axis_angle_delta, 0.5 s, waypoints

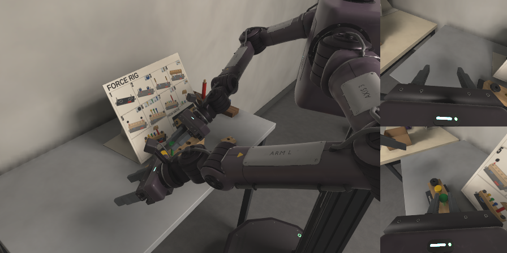R 466 181 114, 49 65 -57, 80 -60 0, 20. L 467 447 160, 80 14 -58, 17 -99 0, 70. Base. Camera 165 864 684, 28 -78 -55, -93 -37 5

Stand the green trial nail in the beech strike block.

right position: 0.0 0.0 -1.3; gripper: 0.0
left position: 0.0 0.0 0.0
base: 0.0 0.0 0.0
